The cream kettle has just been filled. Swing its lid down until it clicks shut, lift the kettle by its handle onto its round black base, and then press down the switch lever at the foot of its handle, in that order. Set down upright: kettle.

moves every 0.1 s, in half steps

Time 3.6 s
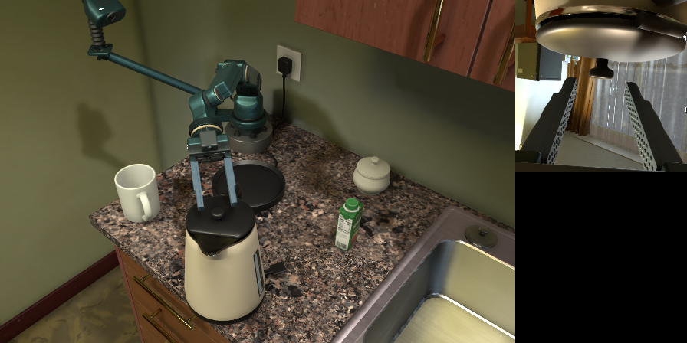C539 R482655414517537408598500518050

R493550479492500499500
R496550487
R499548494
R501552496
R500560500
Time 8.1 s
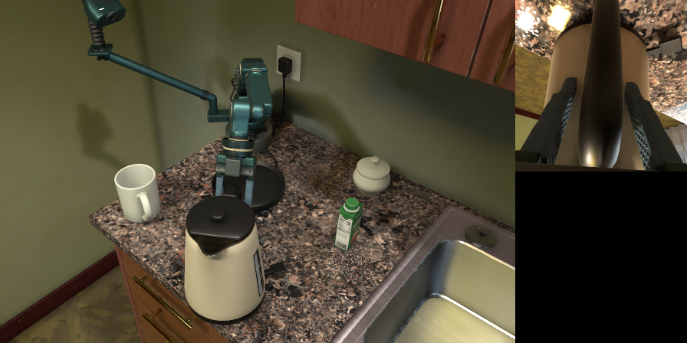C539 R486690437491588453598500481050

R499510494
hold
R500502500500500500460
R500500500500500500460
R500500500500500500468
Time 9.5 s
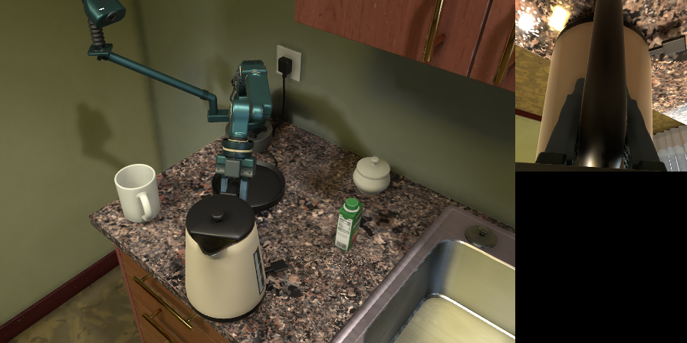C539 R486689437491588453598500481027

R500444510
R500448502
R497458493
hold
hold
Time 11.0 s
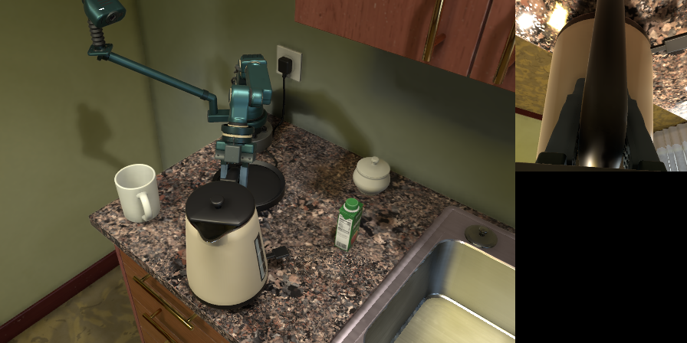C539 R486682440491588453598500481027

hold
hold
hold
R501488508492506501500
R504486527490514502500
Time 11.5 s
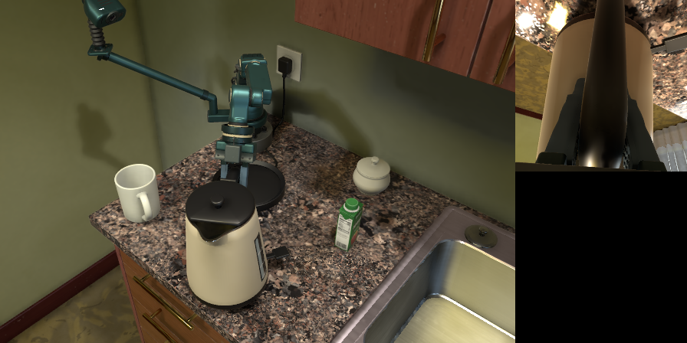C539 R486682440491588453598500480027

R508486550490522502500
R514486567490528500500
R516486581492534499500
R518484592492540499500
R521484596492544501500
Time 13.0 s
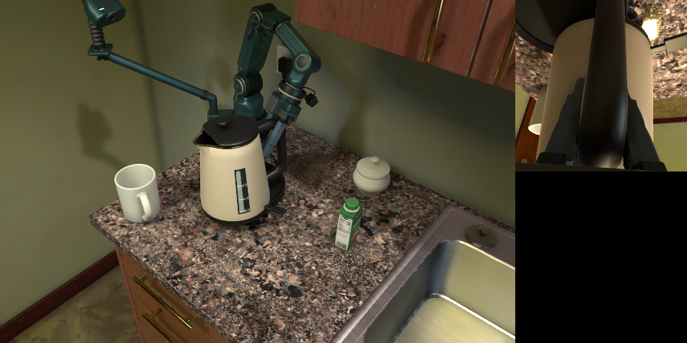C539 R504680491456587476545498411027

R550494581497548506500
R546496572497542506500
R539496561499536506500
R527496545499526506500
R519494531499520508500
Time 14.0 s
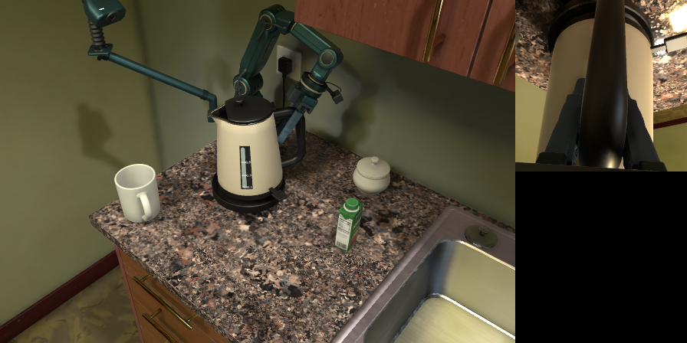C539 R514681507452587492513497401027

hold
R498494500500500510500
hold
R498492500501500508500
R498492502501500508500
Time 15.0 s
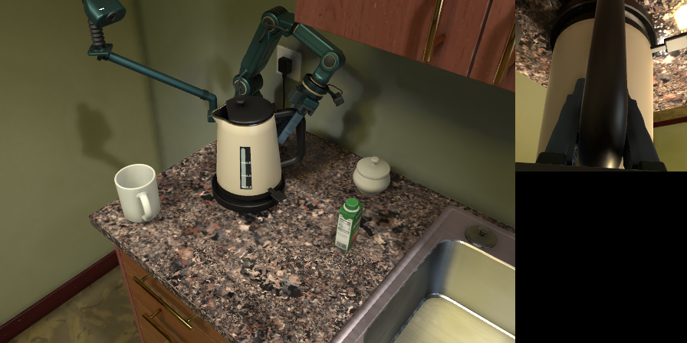C539 R514682507450586493513500401027

R500520500
R500514500
R500510500
hold
R500504500
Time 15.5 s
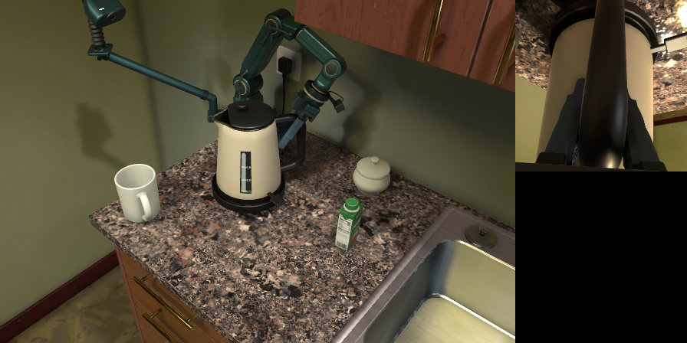C539 R514685507448585494512501401027

hold
hold
R498510502498500498521
hold
hold
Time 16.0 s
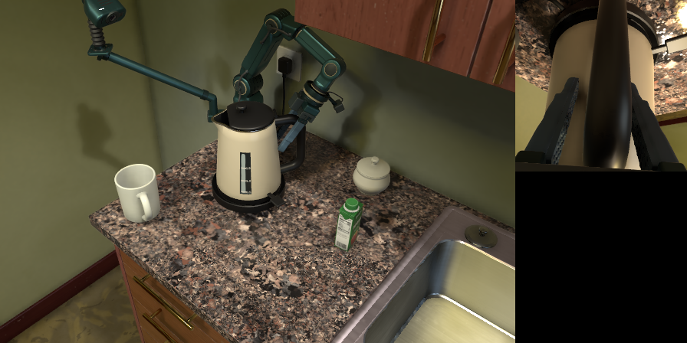C539 R514686507448586494512501401046

hold
hold
R500500500500500500500
hold
hold
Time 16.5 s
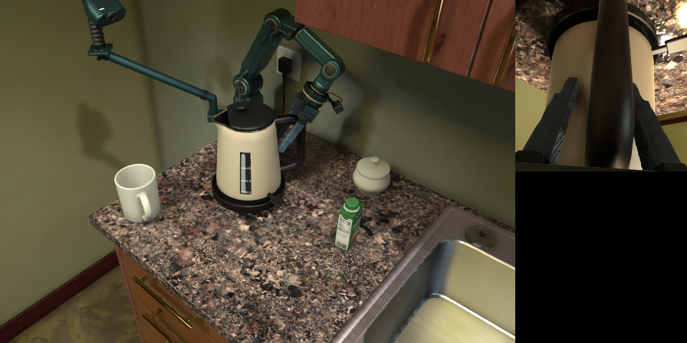C539 R514687507449586494512500401048

hold
R532500503
R564498506
R594496509
R606494508
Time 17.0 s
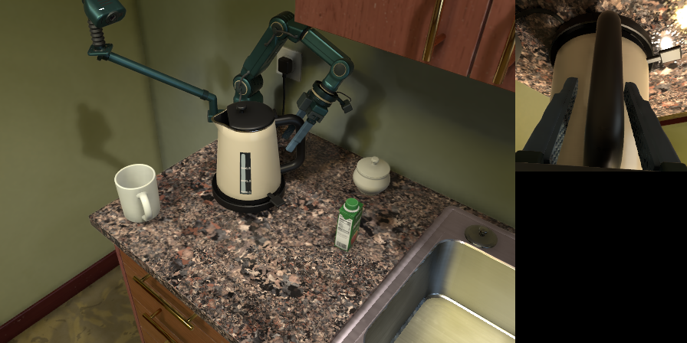C539 R522686507448585494512500401048

R599496501501506496500
R581498488501514492500
R551502470500526486500
R524504449501538480500
R502510436500544476500
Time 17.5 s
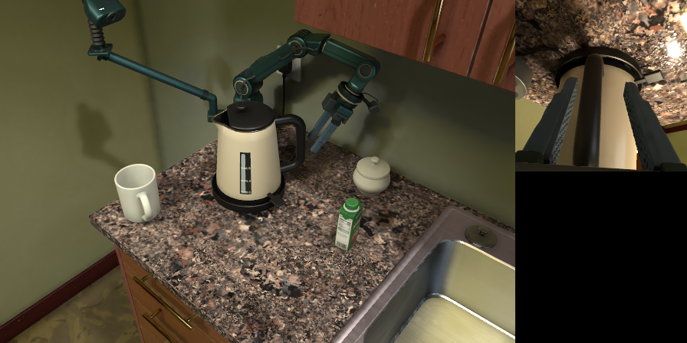C539 R536686504453588500500500400048

R485516429498548473460
R464526430494548475460
R448538431492550474461
R434546431492550476500
R428552432490550476500
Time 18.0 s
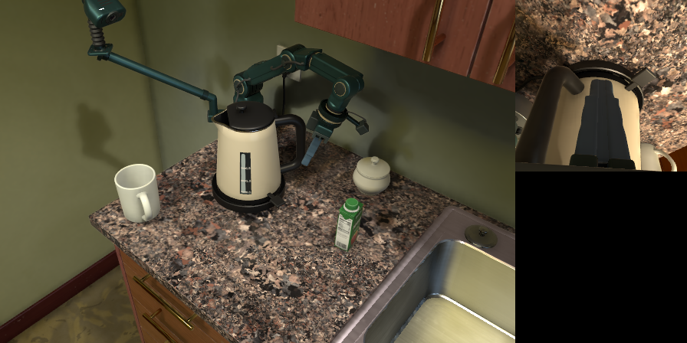C539 R529692491471595510467501406000

R425554434489548478500
R427554436487546480500
R440544446488538484500
R454534460490528488500
R473520476493516493500
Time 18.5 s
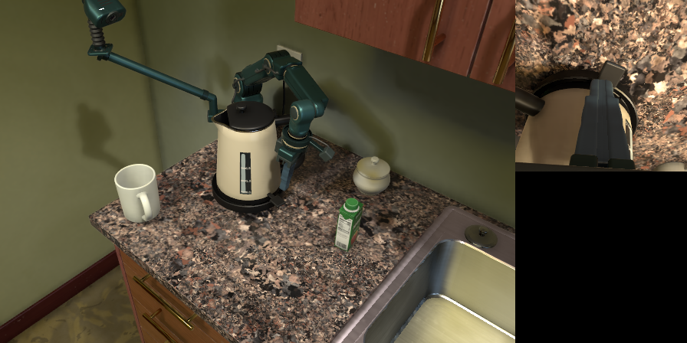C539 R516701479488599510441501419000

hold
hold
hold
hold
R497514504
R495528505
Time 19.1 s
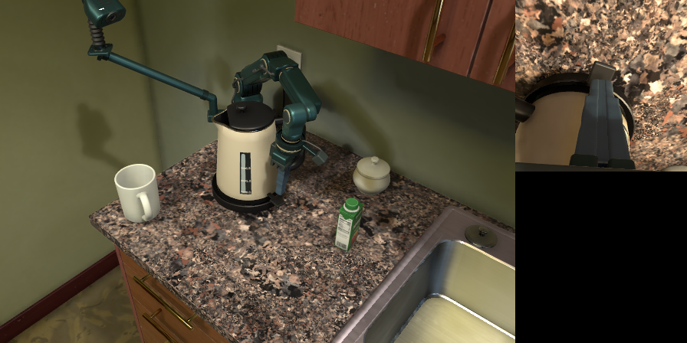C539 R515703478490599508438500421000

R495538507
R495538505
R497534504
R498530502
R500524500
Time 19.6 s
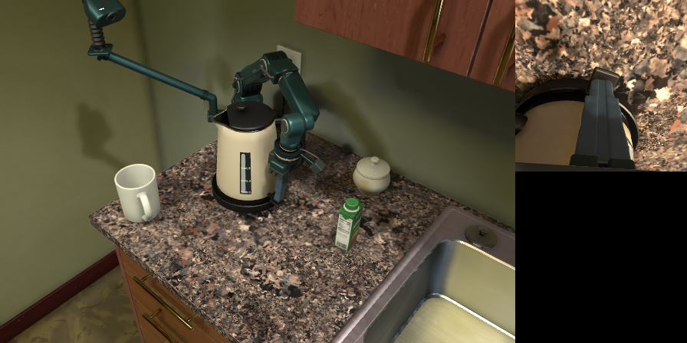C539 R514710478489599508439500421000

R500518500
R500514500
hold
hold
hold
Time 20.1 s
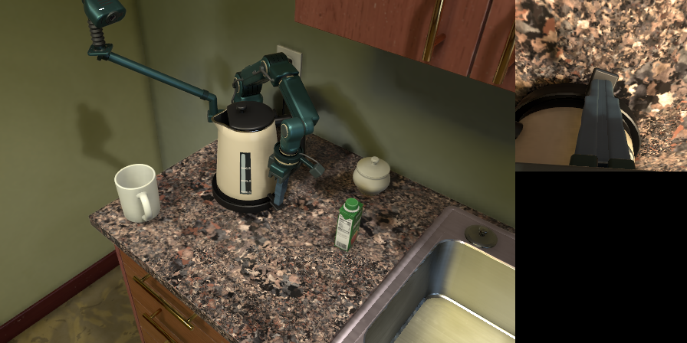C539 R514713479489599508439500421000

hold
R502478498
R505456495500500498540
R513438482499500496540
R521436471497500495540
R523448467495500493540
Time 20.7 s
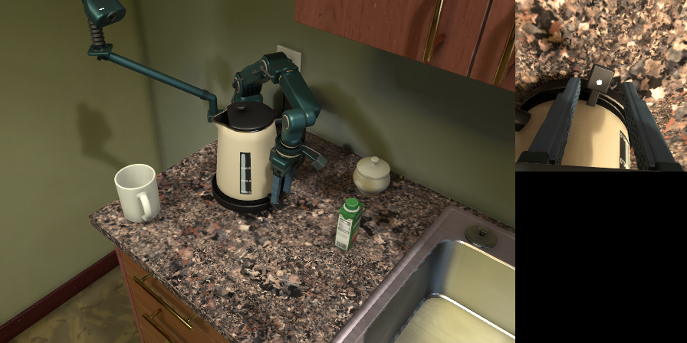C539 R515705476491599508438501421043

R521464471495500495537
R515480480
R508490489
hold
hold
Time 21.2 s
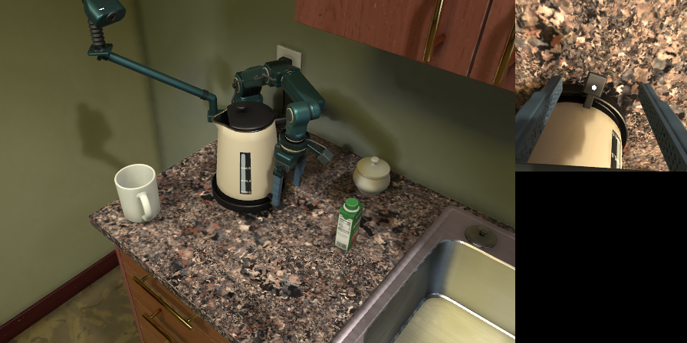C539 R518700472493600506438500421080

hold
hold
hold
hold
hold
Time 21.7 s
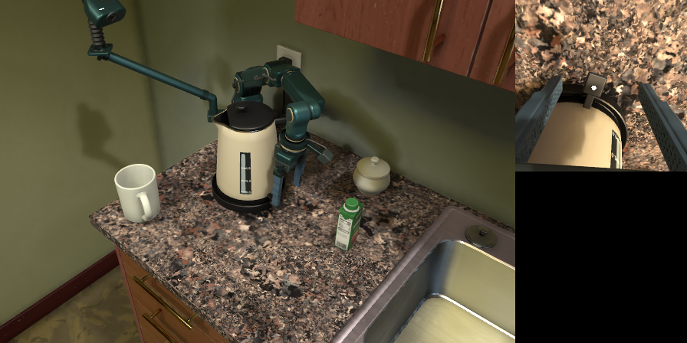C539 R518700472493600505438500421080

hold
hold
hold
hold
hold
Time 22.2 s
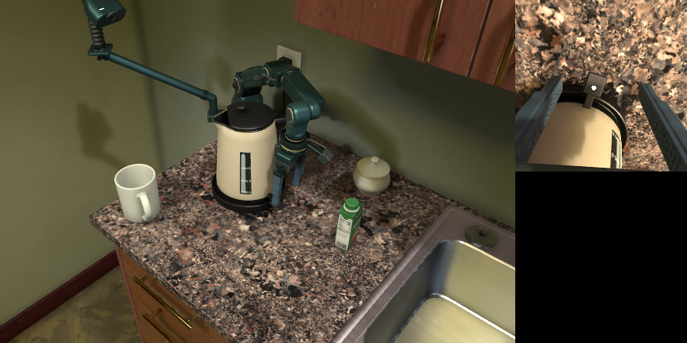C539 R518700472493600505438500421080

done
